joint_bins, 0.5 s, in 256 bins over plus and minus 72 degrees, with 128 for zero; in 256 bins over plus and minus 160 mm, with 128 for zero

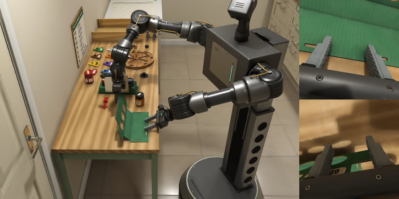R joints 104 31 -125 88 -61 8 -12, 593 -308 110, 9 -4 -100, -38 -93 0, 58. L joints 74 -15 -126 94 -43 -78 -17, 481 -133 17, 81 -34 -48, -39 -92 0, 60. Torso joints 739. Base. Camera 931 1098 1141, -29 -76 -59, -93 36 -1

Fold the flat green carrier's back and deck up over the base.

127 132 131 149 126 124 143 135 128 128 127 128 129 128 128 140 129 128 128 128
